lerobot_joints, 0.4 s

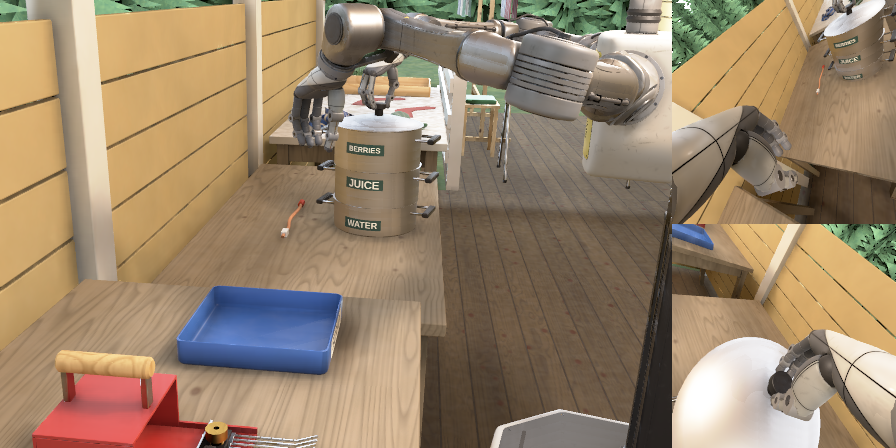R joints 71 73 -60 103 96 -56 0, 689 -288 355, 0 1 -100, 70 71 0, 30, tips 15 28 134, 27 74 135, 6 75 135, -11 69 131. L joints 42 94 -29 115 101 -60 1, 580 421 393, 0 0 -100, -82 57 0, 32, tips 15 -27 134, 25 -75 135, 6 -75 136, -11 -75 131. Torso joints 726. Base. Camera 108 1605 660, 33 -89 -32, -93 -35 2
{"right_j1.pos": 71.0, "right_j2.pos": 73.2, "right_j3.pos": -60.4, "right_j4.pos": 102.6, "right_j5.pos": 95.6, "right_j6.pos": -56.2, "right_j7.pos": -0.5, "right_grip.pos": 29, "right_thumb_x.pos": 14.9, "right_thumb_y.pos": 28.0, "right_thumb_z.pos": 133.7, "right_index_x.pos": 26.5, "right_index_y.pos": 73.7, "right_index_z.pos": 135.3, "right_middle_x.pos": 6.5, "right_middle_y.pos": 75.2, "right_middle_z.pos": 135.2, "right_ring_x.pos": -11.1, "right_ring_y.pos": 69.3, "right_ring_z.pos": 131.4, "left_j1.pos": 41.8, "left_j2.pos": 93.8, "left_j3.pos": -28.8, "left_j4.pos": 115.3, "left_j5.pos": 100.5, "left_j6.pos": -59.9, "left_j7.pos": 0.8, "left_grip.pos": 31, "left_thumb_x.pos": 14.6, "left_thumb_y.pos": -26.8, "left_thumb_z.pos": 134.2, "left_index_x.pos": 24.9, "left_index_y.pos": -75.0, "left_index_z.pos": 135.1, "left_middle_x.pos": 6.2, "left_middle_y.pos": -74.5, "left_middle_z.pos": 135.5, "left_ring_x.pos": -11.3, "left_ring_y.pos": -75.2, "left_ring_z.pos": 131.1, "t1.pos": 725.8, "forward.pos": 0.0, "left.pos": 0.0, "turn_left.pos": 0.0}

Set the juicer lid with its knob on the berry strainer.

{"right_j1.pos": 70.2, "right_j2.pos": 73.4, "right_j3.pos": -64.1, "right_j4.pos": 113.8, "right_j5.pos": 63.9, "right_j6.pos": -63.3, "right_j7.pos": 54.3, "right_grip.pos": 15, "right_thumb_x.pos": 13.9, "right_thumb_y.pos": 65.0, "right_thumb_z.pos": 118.6, "right_index_x.pos": 22.6, "right_index_y.pos": 49.2, "right_index_z.pos": 126.5, "right_middle_x.pos": 6.0, "right_middle_y.pos": 61.0, "right_middle_z.pos": 130.1, "right_ring_x.pos": -11.1, "right_ring_y.pos": 69.3, "right_ring_z.pos": 131.5, "left_j1.pos": 41.9, "left_j2.pos": 93.8, "left_j3.pos": -28.8, "left_j4.pos": 115.3, "left_j5.pos": 100.5, "left_j6.pos": -59.9, "left_j7.pos": 0.8, "left_grip.pos": 30, "left_thumb_x.pos": 14.5, "left_thumb_y.pos": -26.8, "left_thumb_z.pos": 134.2, "left_index_x.pos": 24.9, "left_index_y.pos": -75.0, "left_index_z.pos": 135.1, "left_middle_x.pos": 6.1, "left_middle_y.pos": -74.6, "left_middle_z.pos": 135.5, "left_ring_x.pos": -11.3, "left_ring_y.pos": -75.9, "left_ring_z.pos": 131.2, "t1.pos": 725.6, "forward.pos": 0.0, "left.pos": -0.1, "turn_left.pos": 0.0}
